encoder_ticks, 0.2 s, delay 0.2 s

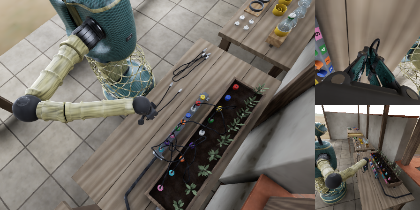R joints 127 67 49 119 108 68 144, 629 -326 62, 4 23 -97, -98 19 1, 4. Torso joints 511. Camera 931 -605 1100, -28 30 -91, 81 59 -5
3495,2815,2609,3400,3274,2818,3684,4,511

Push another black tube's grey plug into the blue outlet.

3459,2821,2607,3383,3250,2797,3652,0,512
